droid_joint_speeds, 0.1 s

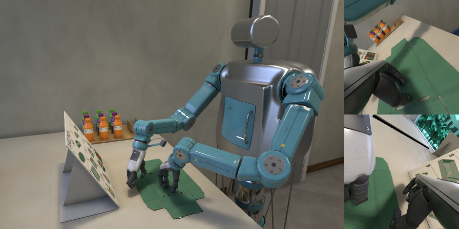R joints 45 2 -34 66 28 -71 -10, 557 -42 870, -11 -9 -99, 76 64 -14, 28, tips 16 17 107, 16 77 107, 6 43 74. L joints 44 22 -57 90 59 -64 -26, 446 26 868, -1 3 -100, -26 96 3, 29, tips 15 -24 124, 21 -68 125, 4 -70 125. Torso joints 371. Base. Camera 787 809 1408, -39 -88 -27, -92 40 2

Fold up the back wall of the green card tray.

[0.01, -0.01, 0.00, -0.03, 0.01, 0.01, -0.01, 0.70, 0.000, 0.000, 0.000, 0.000, 0.000, 0.000, 0.000, 0.000, 0.000, 0.02, -0.05, -0.04, -0.15, 0.05, 0.04, -0.17, 0.68, 0.000, 0.000, 0.000, 0.000, 0.000, 0.000, 0.000, 0.000, 0.000, -0.001, 0.000, 0.000, 0.00]
